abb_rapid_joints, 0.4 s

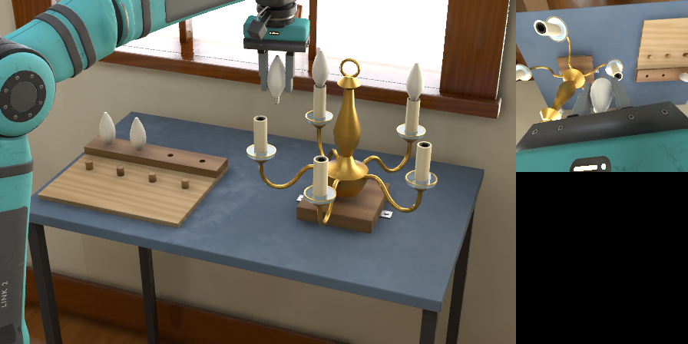R joints 24 7 83 0 89 -32, 674 -276 281, 1 0 -100, -13 99 0, 34. Base. Camera -699 -711 912, 82 28 -49, 32 -95 -1
MoveAbsJ [24.4,7.3,82.9,0.3,89.3,-31.6], vmax, fine, tool0;
g_MoveTo 33.7;
Set_base [0.0,0.0,0.0];

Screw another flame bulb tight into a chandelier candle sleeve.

MoveAbsJ [33.4,12.7,73.5,0.1,93.7,-54.8], vmax, fine, tool0;
g_MoveTo 30.6;
